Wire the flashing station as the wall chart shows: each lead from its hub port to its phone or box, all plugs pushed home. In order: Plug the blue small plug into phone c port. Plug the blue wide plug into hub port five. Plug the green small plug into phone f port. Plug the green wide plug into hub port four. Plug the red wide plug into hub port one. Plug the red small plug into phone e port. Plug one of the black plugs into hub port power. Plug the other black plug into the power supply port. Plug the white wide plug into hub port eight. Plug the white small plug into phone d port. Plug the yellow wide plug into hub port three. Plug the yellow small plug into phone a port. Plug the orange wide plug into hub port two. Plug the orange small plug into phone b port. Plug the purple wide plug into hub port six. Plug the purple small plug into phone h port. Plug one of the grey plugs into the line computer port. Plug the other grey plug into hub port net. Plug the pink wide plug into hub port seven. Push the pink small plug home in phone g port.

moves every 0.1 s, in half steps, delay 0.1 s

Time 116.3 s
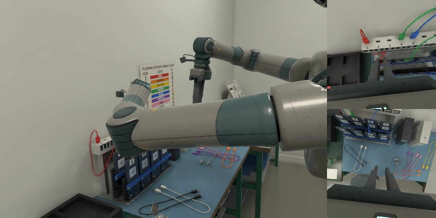C513 R533560514487599507549500587027e610512555 L447591485458588520545501589012e479544388

hold
L502514498499504496500
L502508498499510496500
L502502498
L504498497
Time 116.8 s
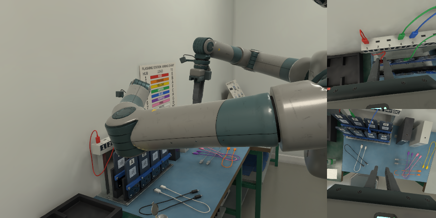C513 R532560515488599507549500587027e610512555 L447591486459589522548500588012e478544387

L504496497
hold
L504494497
hold
hold
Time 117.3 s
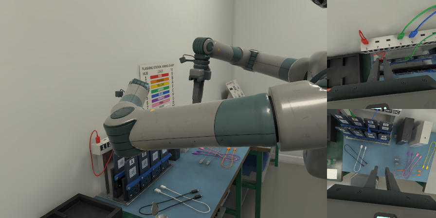C513 R532560515488599507549500587027e610512555 L447590486460589522549501587012e478543386

R507510503503496506519 L502496498
R512524512506488511500 L502496498500500500511
R521550529510478523500 L502498498
R529570542513468532500e617556522
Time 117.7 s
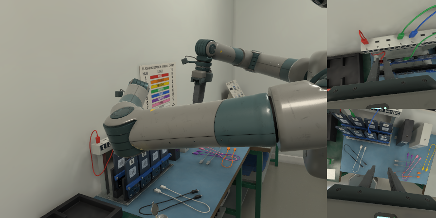C513 R533563516483598508545500589046e613513556 L447590486460589522549500587023e478543387

R534584549514462540500e653566519 L503494495
R536582547515460542500 L505484495
R530564536512466537500 L513466490
R522544523508476527500 L518448485
